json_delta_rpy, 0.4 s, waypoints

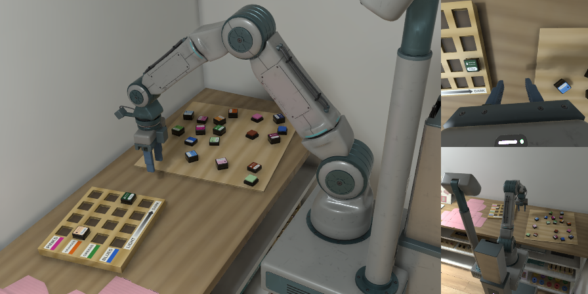R 585 62 85, 0 0 -100, 25 -97 0, 46. Base. Camera -219 945 877, 46 -70 -54, -85 -52 -5

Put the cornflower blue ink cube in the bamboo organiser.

{"arm": {"position": {"x": -11.1, "y": -106.7, "z": -12.8}, "rotation": {"roll": 0.1, "pitch": 0.0, "yaw": -34.1}}, "base": {"forward": 0.1, "left": 0.0, "turn_left": 0.0}}
